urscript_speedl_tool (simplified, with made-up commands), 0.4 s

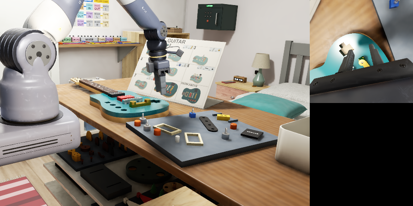R 35 256 1141, 14 99 5, 34 0 -94, 40. Base. Camera 354, 1 26 97, 100 -4 0

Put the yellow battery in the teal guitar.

speedl(in_tool([0.180, 0.157, 0.031, -0.11, 0.23, 0.51]), a=5)
rq_move(162)
set_base([0.000, 0.000, 0.000])
